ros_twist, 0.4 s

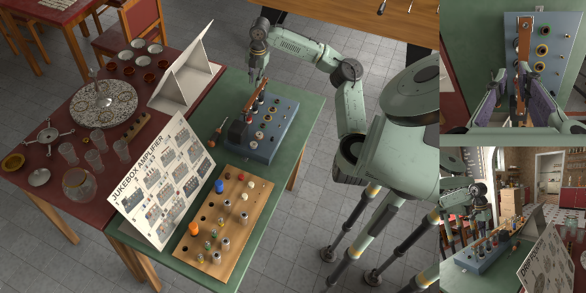R 704 -273 182, 0 2 -100, -100 1 0, 21. Base. Camera 303 780 1189, 29 -53 -79, -89 -46 -2

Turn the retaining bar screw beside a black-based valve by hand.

twist: {linear: {x: -0.047, y: -0.127, z: -0.001}, angular: {x: -0.02, y: -0.02, z: 2.01}}
gripper: {position: 0.021}
cmd_vel: {linear: {x: 0.000, y: 0.000}, angular: {z: 0.000}}
